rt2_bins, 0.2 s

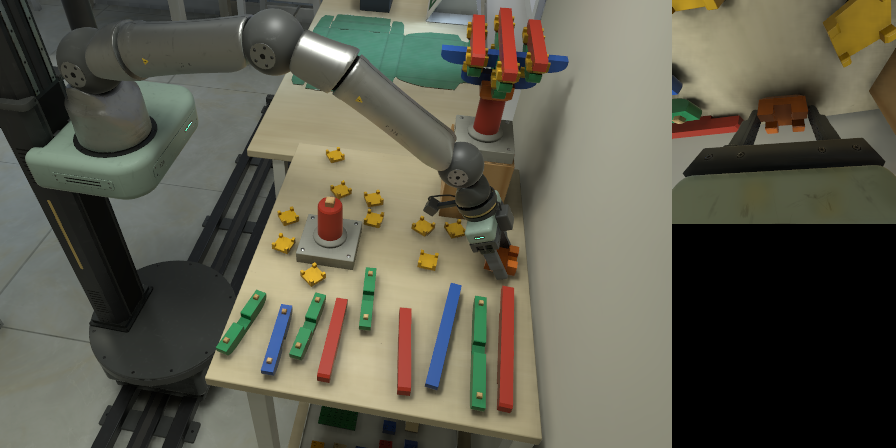R 839 -83 771, 50 -6 -87, 11 99 0, 68. Base. Camera 663 -810 1524, -14 70 -70, 98 20 1

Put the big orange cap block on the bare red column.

0 128 128 128 128 128 128 97 128 128 128
